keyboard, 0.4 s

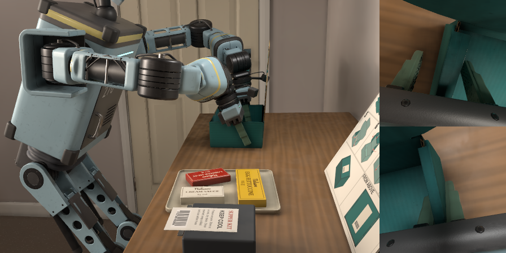R 158 365 1160, 40 91 -8, -19 0 -98, 9. L 199 357 1394, 17 99 -3, -19 0 -98, 56. Base. Camera 390, -1 26 97, 100 5 0

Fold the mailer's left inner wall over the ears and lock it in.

R> x9 L> f4 w3 x1
